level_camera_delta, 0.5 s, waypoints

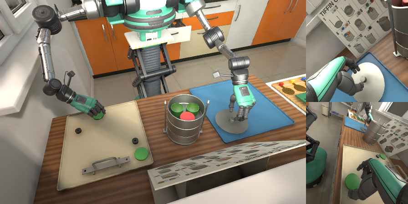R -311 585 536, 6 98 19, 98 -2 -21, 45, tips 15 5 125, 15 88 126, 6 43 74, -10 40 66, -21 39 60. L 338 564 475, 0 100 -1, -18 1 98, 35, tips 15 -22 124, 23 -72 125, 7 -72 126, -10 -40 66, -21 -39 59. Base. Camera 624, -3 70 71, 100 5 0

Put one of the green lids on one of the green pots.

R501523501500500500499t500501500i500499500m500500500r500500501l501500500 L500500500500500500501t500500500i500500500m500500500r500500500l500500500 B500500500
